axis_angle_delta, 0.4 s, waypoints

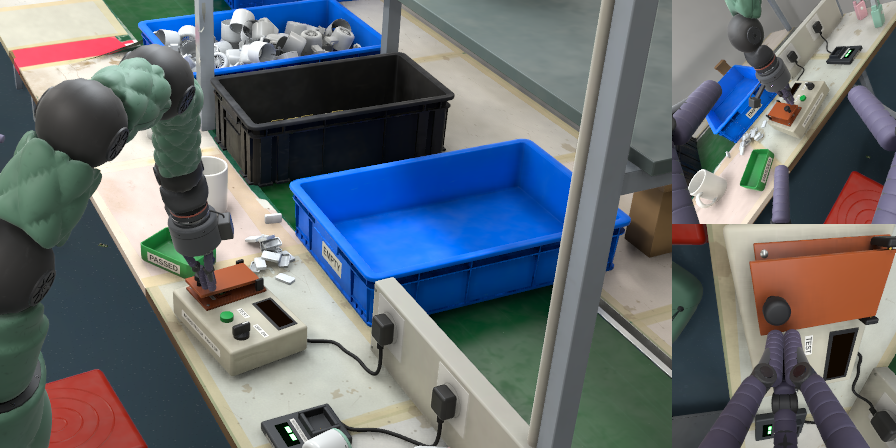R 585 -264 108, 15 -15 -98, 95 -26 18, 2. L 493 59 325, 0 -99 -15, -99 2 -12, 102. Camera -971 -733 1209, 85 14 -52, 18 -98 4

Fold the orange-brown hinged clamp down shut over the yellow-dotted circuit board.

right position: 0.1 0.2 -2.6; rotation: 0.71 0.70 -0.03 0.1; gripper: 0.0
left position: -0.1 0.1 0.1; rotation: -0.25 -0.83 -0.49 0.1
